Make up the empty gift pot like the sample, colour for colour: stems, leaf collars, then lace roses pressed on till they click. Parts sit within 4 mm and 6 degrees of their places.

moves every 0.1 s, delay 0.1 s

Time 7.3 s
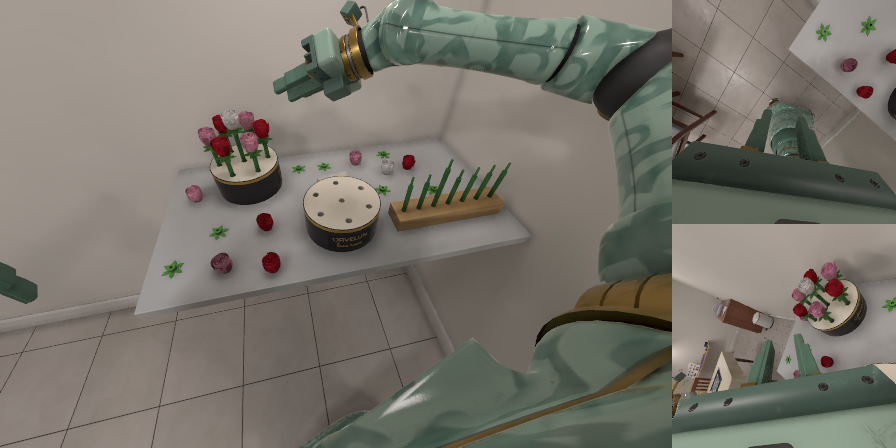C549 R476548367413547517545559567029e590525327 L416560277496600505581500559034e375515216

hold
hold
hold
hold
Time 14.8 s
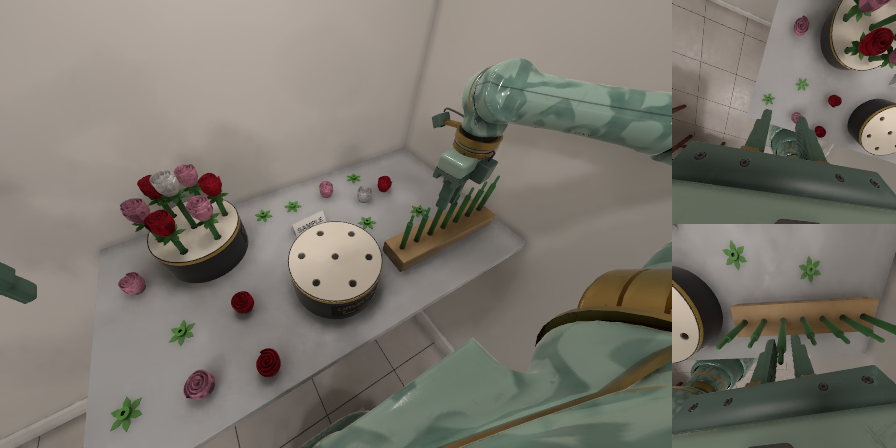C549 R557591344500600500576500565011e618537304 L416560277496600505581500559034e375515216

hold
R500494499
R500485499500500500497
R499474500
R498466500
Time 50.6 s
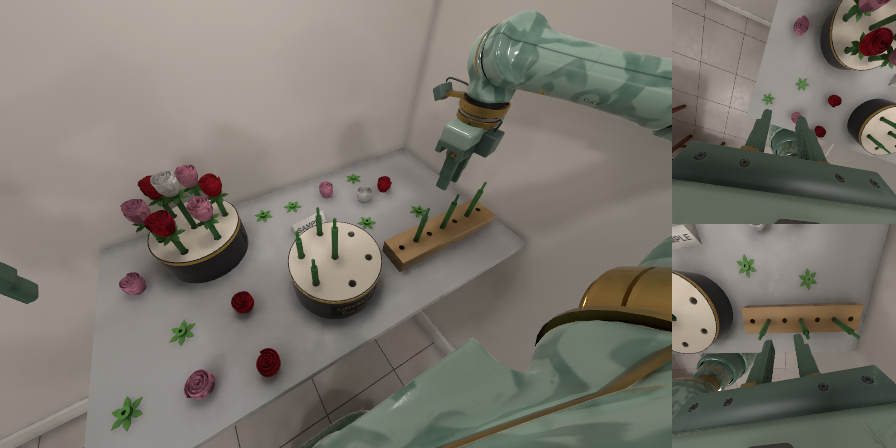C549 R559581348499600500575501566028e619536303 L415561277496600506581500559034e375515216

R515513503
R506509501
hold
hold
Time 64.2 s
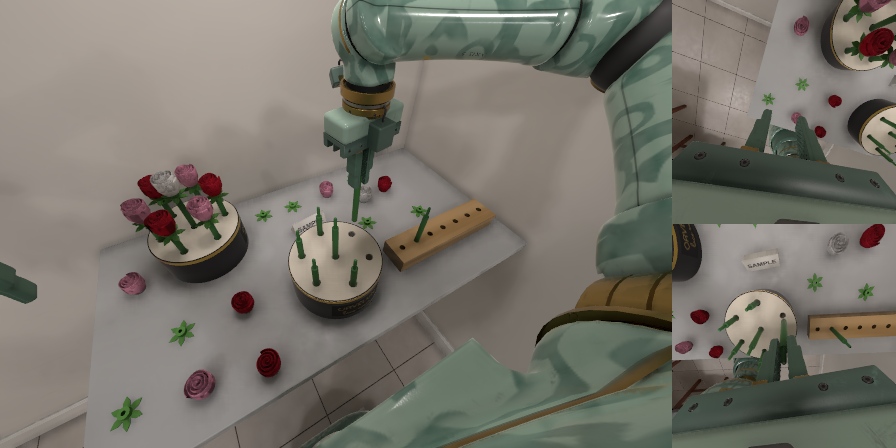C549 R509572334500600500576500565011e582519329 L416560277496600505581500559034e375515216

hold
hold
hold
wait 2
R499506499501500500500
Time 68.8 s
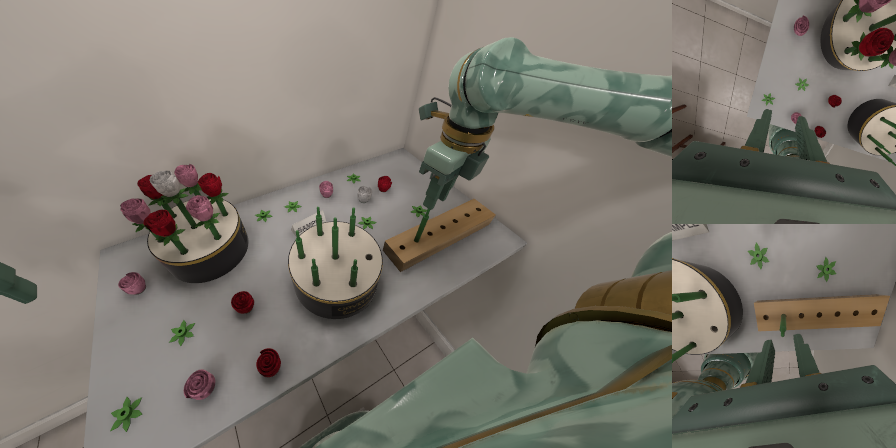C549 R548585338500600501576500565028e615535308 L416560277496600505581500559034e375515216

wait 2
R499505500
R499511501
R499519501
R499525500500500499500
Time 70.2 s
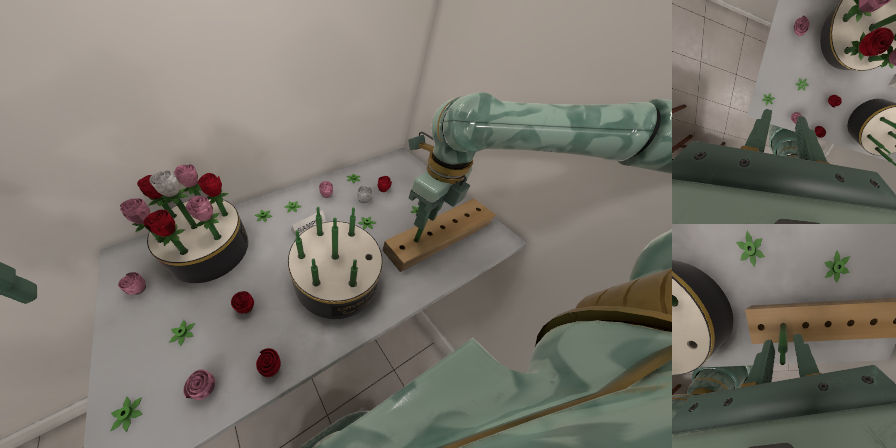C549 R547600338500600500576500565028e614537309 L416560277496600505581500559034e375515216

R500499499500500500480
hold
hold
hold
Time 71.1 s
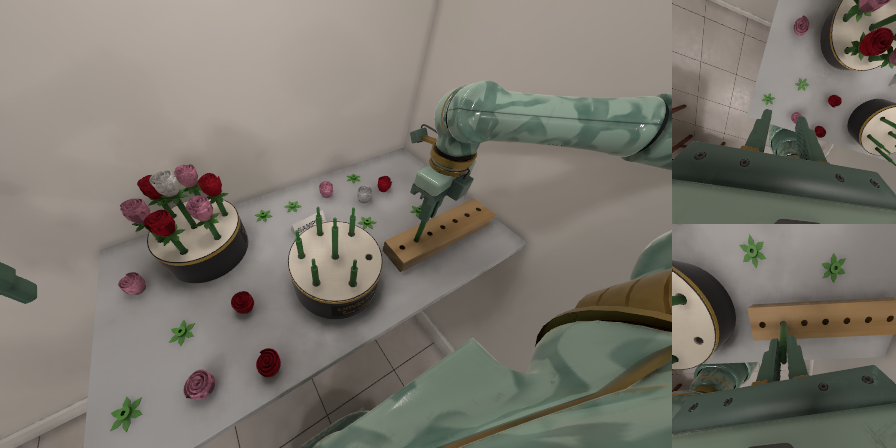C549 R547593338500600500576499565011e614536309 L416560277496600505581500559034e375515216

R483462489499496500500
R472464483500493500500e484482517
R463469478500492500500e476477521 Le500499499
R459474475500492500500
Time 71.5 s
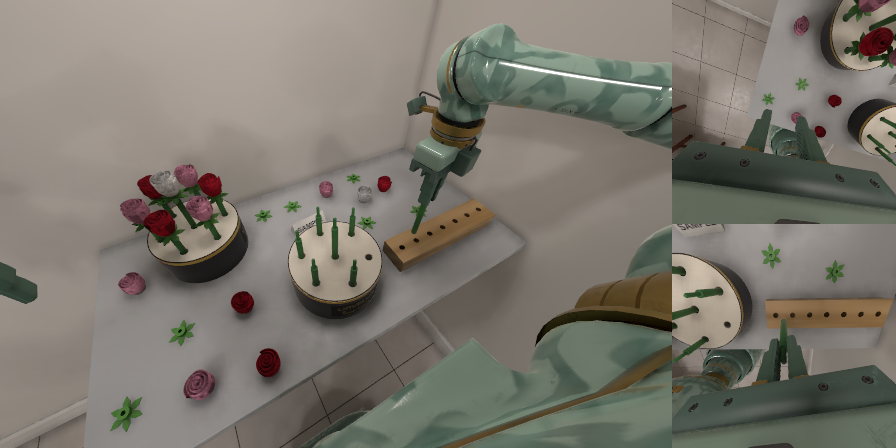C549 R537577332501600501570499571011e607530315 L415561277496600506581500559034e375515216

R457478474499492501500
R459483476499493501500
R466491479500494501500
R475498484500496501500
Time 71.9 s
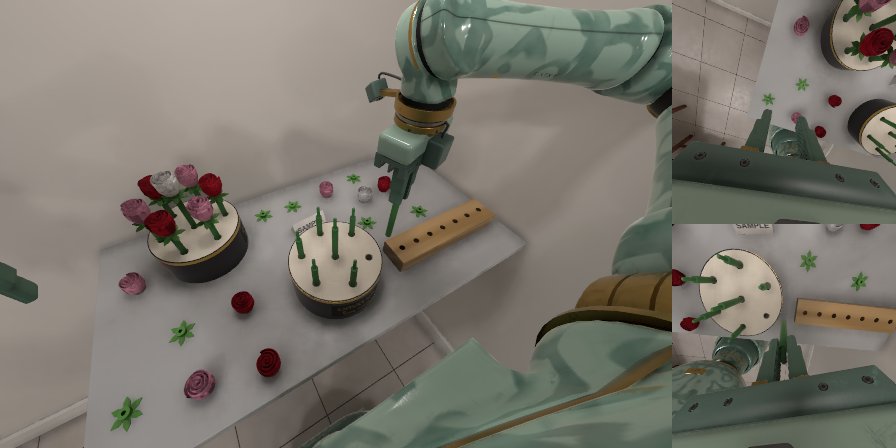C549 R522571323501600500563499577011e594521324 L416561277496600505581500559034e375515216

R487505491499497500500
R495506497499499500500
R499504499
hold
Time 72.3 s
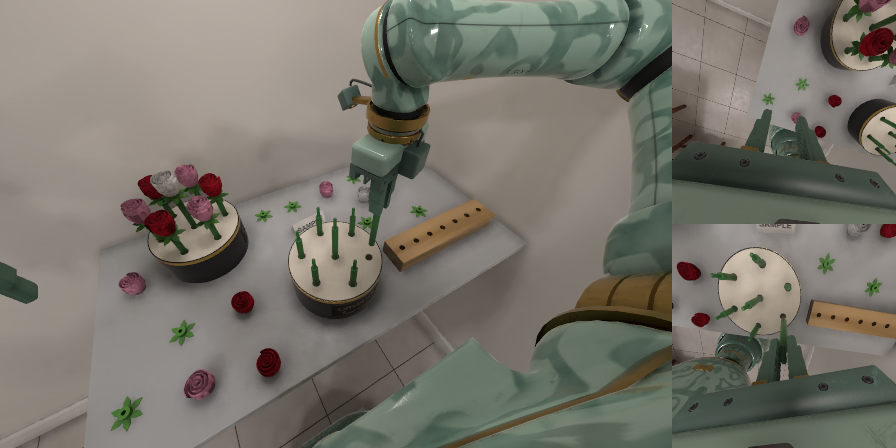C549 R517572320501600500561500579011e590520326 L416561277496600505581500559034e375515216

hold
hold
hold
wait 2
R501506499
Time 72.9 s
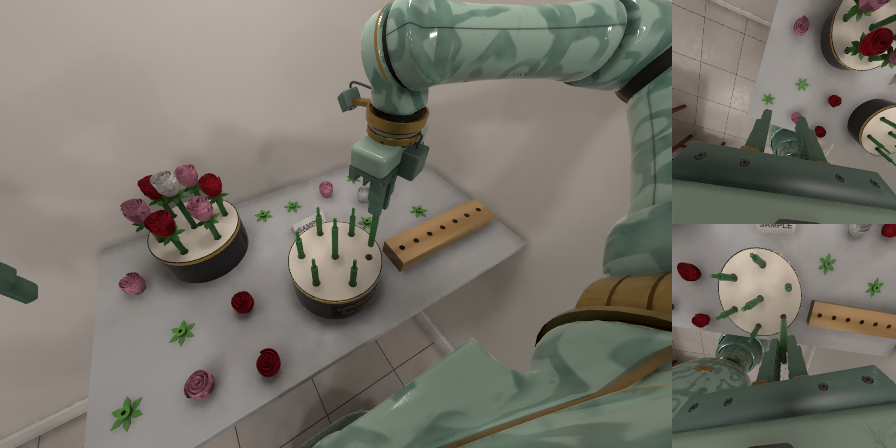C549 R517572320500600500561500579011e590520326 L416561277496600505581500559034e375515216

R501515499501500500500
R501524499
R501529499
R501532500
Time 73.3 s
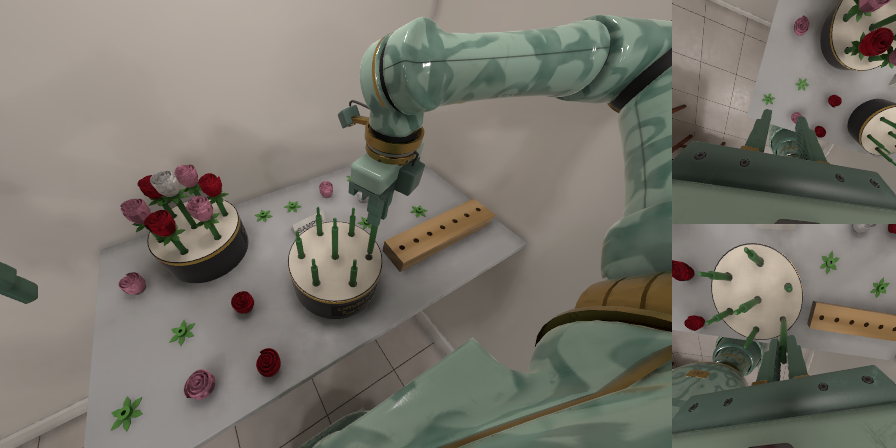C549 R517581319500600500561499579011e590525327 L416561277496600505581500559034e375515216

R500532500
R501529500501500500500
R501525500
R501518501
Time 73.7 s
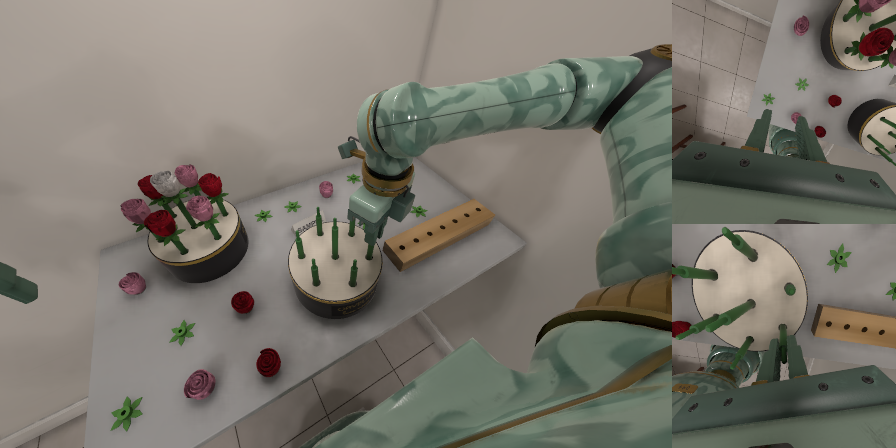C549 R517593319500600500561500579011e590532328 L416561277496600506581500559034e375515216

R501512501
hold
R501502501501500499500
hold
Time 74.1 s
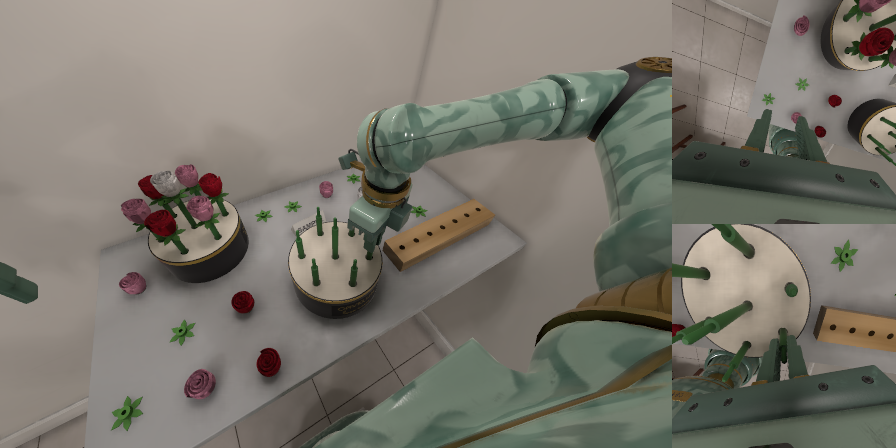C549 R517596319499600500561500579011e590533328 L416561277496600506581500559034e375515216

hold
R501500501
R501499501501500499517
hold
hold
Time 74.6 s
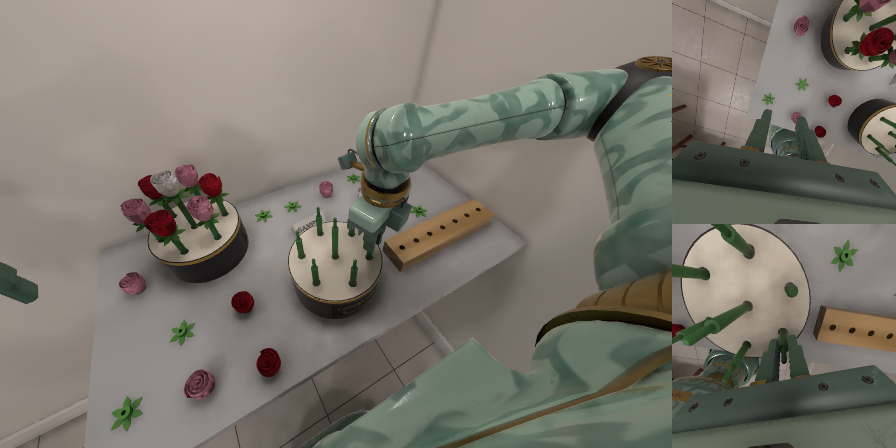C549 R517596319500600501561500579028e590533328 L416561277496600505581500559034e375515216

hold
R500497500
R500489500
R500479500
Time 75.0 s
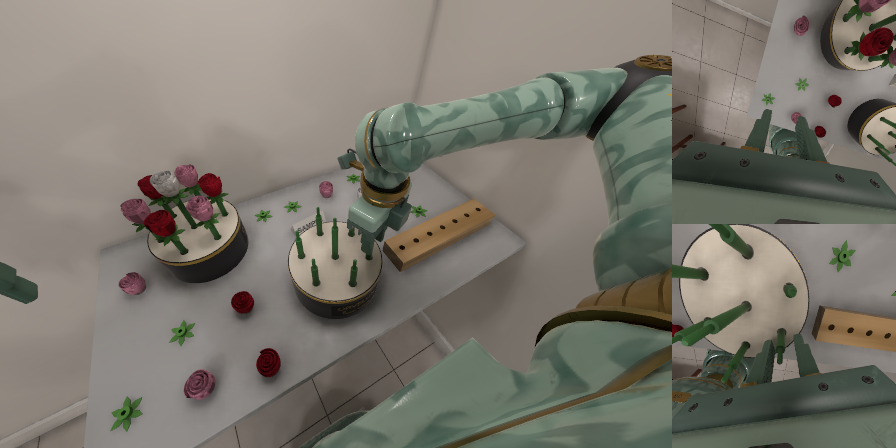C549 R517595319500600501561499580028e589532328 L416561277496600505581500559034e375515216

R499468500
R497463502500501501500
R489469512500503501500
R480482524500506501506
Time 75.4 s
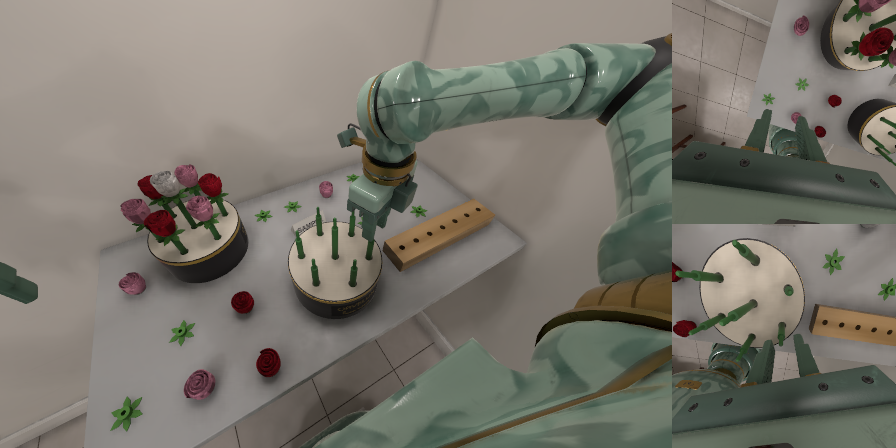C549 R516583320500600501562499579028e589525328 L416561277496600506581500559034e375515216

R473496535500509501500
R469505540501511501500
R468510541502512501500
R467511541502513502500
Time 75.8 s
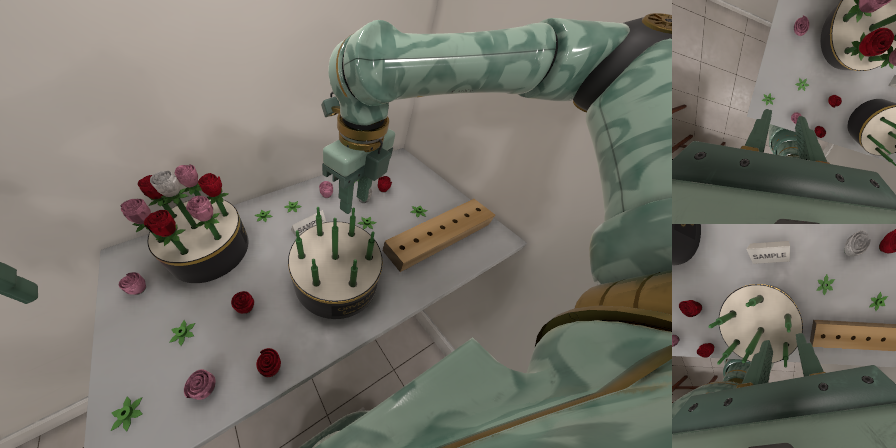C549 R505581335499600502571500570034e577525332 L416561277496600505581500559034e375515216

R467512541502513502500
R468512542503512501500
R468512542503512501500
R468513541503512502500
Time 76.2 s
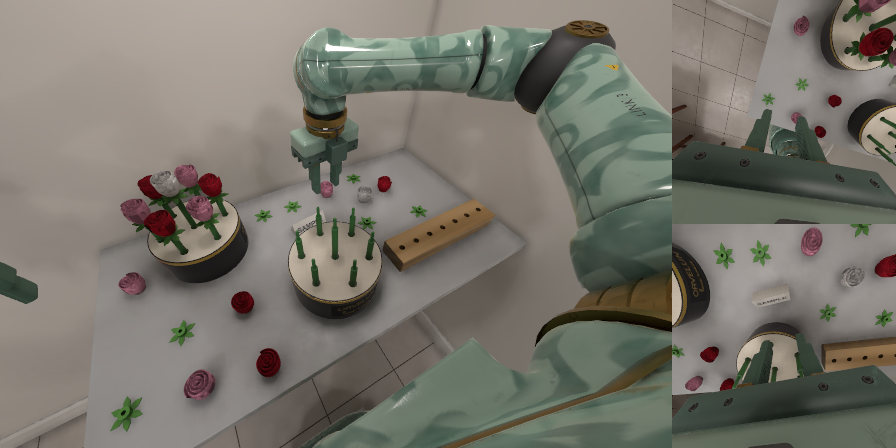C549 R490586352498600504583500556034e562528336 L416561277496600506581500559034e375515216

R468516541503513502500
R469520540503513502500
R473528536503512501500
R477535530504512501500
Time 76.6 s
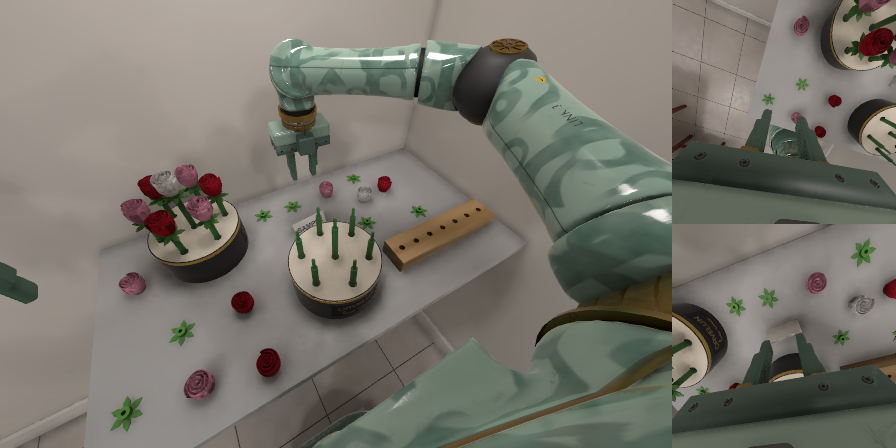C549 R477593368497600506592500540034e544534336 L416561277496600506581500559034e375515216

R484541522504511501500
R491541514503509501500
R496533507
R499522503502502500500
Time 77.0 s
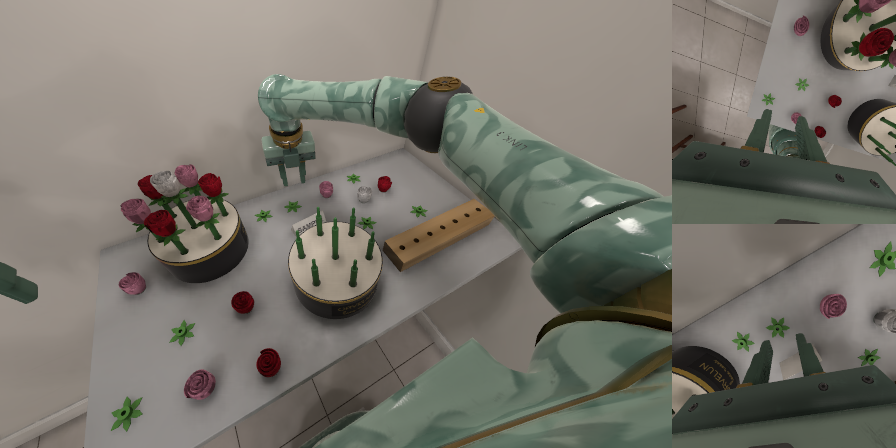C549 R470609376497600509596500526034e534543334 L416561277496600506581500559034e375515216

R500511501
hold
hold
hold
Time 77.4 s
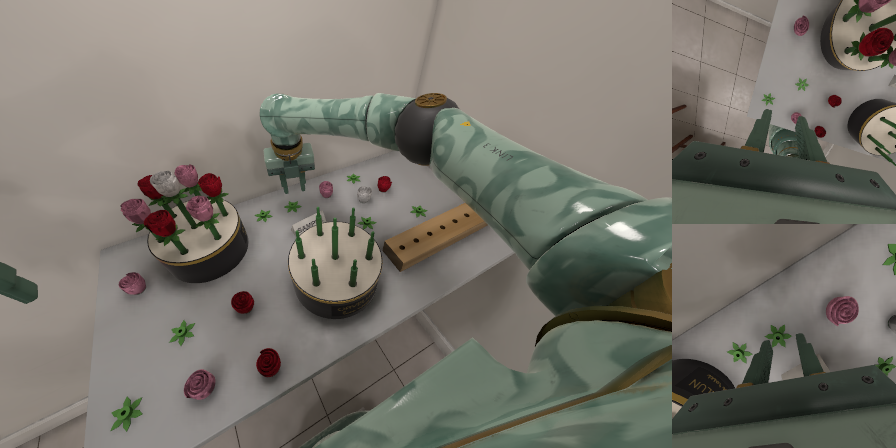C549 R470613376497599511597500526034e533545333 L416561277496600506581500559034e375515216

hold
R497506497
R494515494
R493524493499500500500
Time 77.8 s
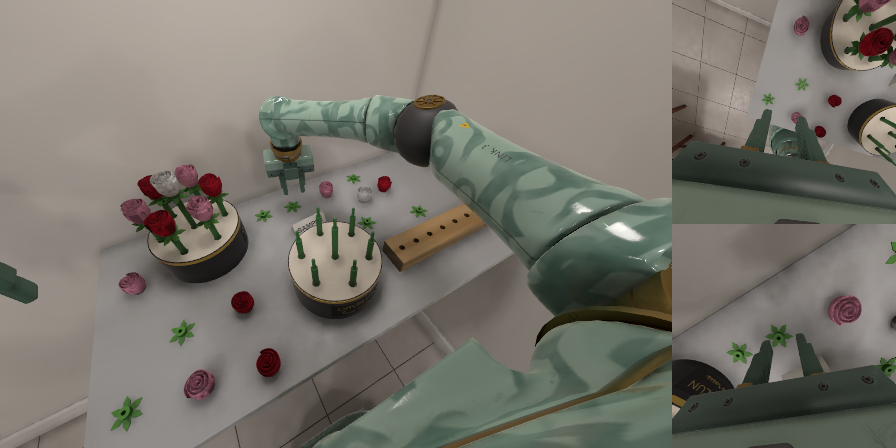C549 R469616375497599511597500526034e532547333 L416561277496600506581500559034e375515216

R495528495
R497525497e491511496
R499516499
R500506500
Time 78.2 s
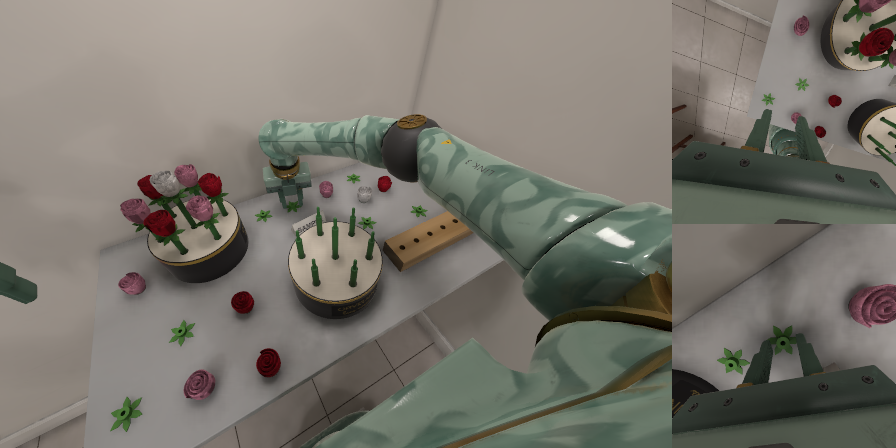C549 R467626374497600510597500525034e528551331 L416560277496600505581500559034e375515216

hold
hold
hold
R500500500500500500479
hold
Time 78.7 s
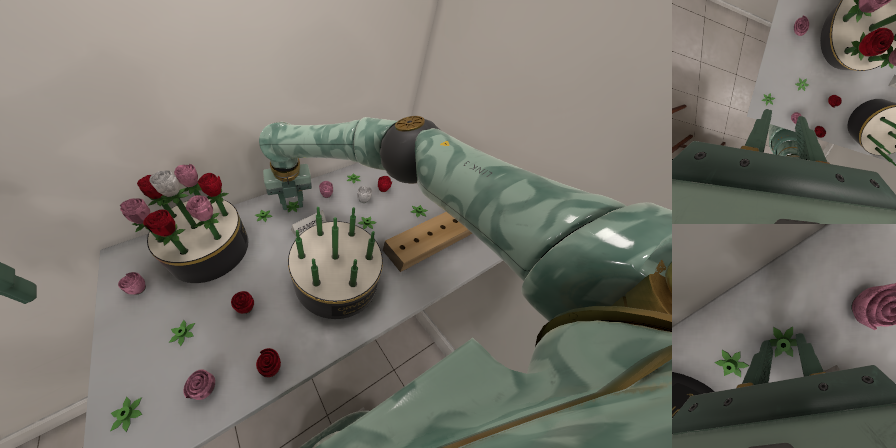C549 R467626374497599510597500525027e528551331 L416560277496600506581500559034e375515216

hold
hold
R501495499
R501486499
R502473495500498500500
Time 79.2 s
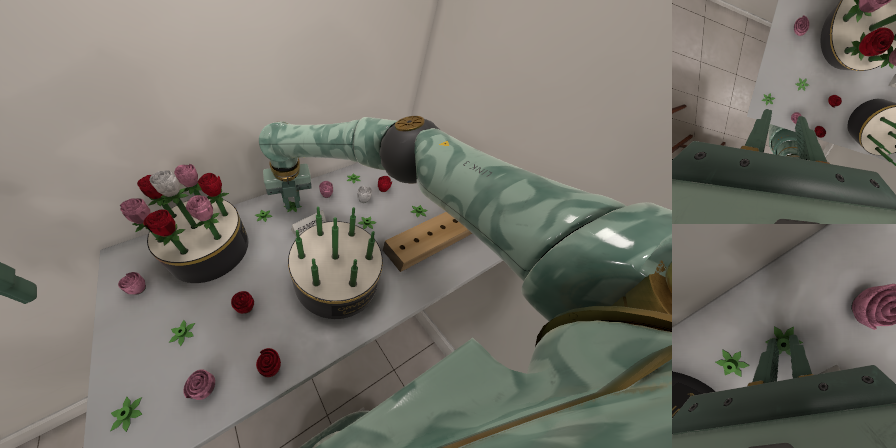C549 R467625374497599510597500525017e529550332 L416560277496600505581500559034e375515216

R506462487500494500500
R511455480500490500500
R516455473499489500500
R518458468499489500500
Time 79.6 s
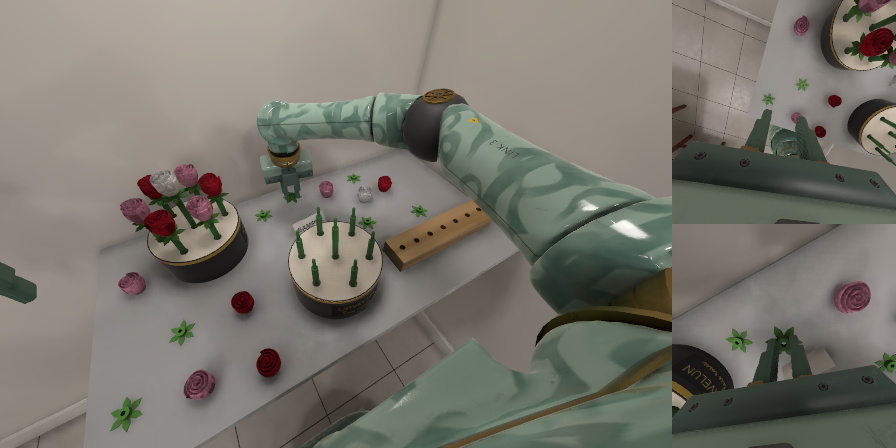C549 R471609368496599511594500535017e542539336 L416560277496600505581500559034e375515216

R520461465499488500500
R521463463499488500500e534472500
R521463462498488499500e530474498
R521463461498488499500e529475496
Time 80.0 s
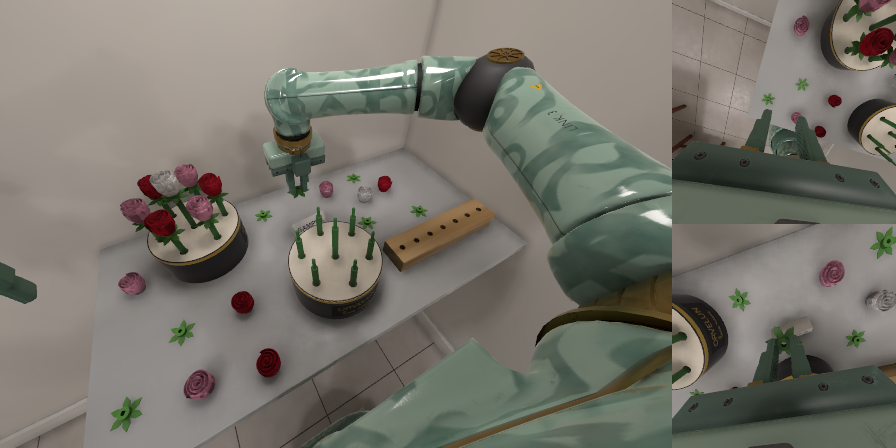C549 R479594354494599510587501550017e556529336 L416560277496600505581500559034e375515216

R521463461499488499500e528479495
R521467464499489500500e524481494
R520473467499491500500
R515484474499494499500
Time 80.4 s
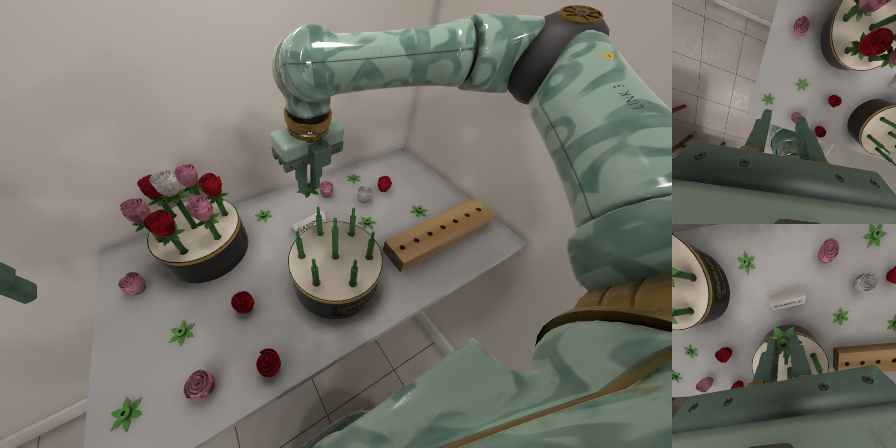C549 R488579339492599509577500563017e567521334 L416560277496600505581500559034e375515216

R509497484499496499500
R504504493
R501504498
hold
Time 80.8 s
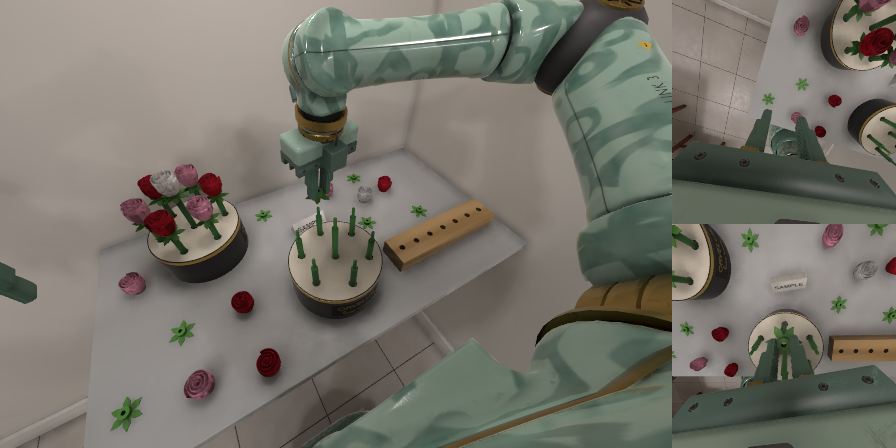C549 R492578334493599507574500567017e569520333 L416560277496600505581500559034e375515216

hold
hold
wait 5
R500505498
R499511497501500500500
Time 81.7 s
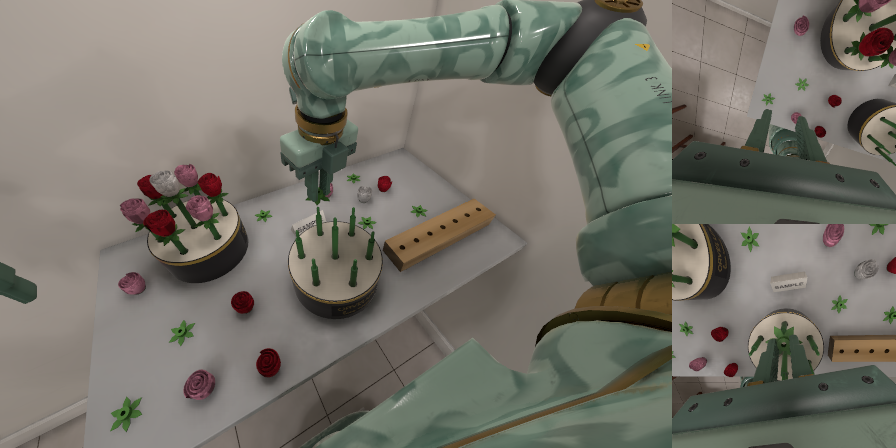C549 R492579334493599507574500567017e569521333 L416560277496600506581500559034e375515216

R499514497
R500514499
R501512500
R501509500
